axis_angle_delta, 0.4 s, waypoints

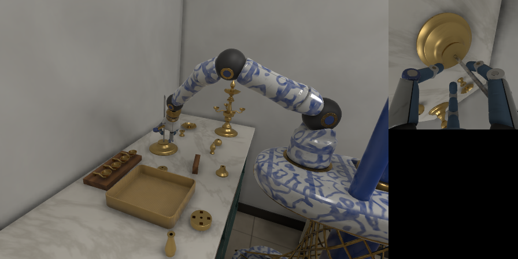R 678 -140 82, 30 -42 -86, 49 -70 52, 48, tips 0 -30 147, 32 19 148, -26 15 146. Base. Camera 223 780 555, 30 -87 -39, -93 -36 7

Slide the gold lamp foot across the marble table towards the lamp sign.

position: -3.0 0.0 0.0; rotation: -0.10 0.90 -0.42 0.2; gripper: 4.0; thumb: 0.0 0.0 0.0; index: -1.0 -0.7 -0.3; middle: 0.0 0.0 0.0
base: 0.0 0.0 0.0
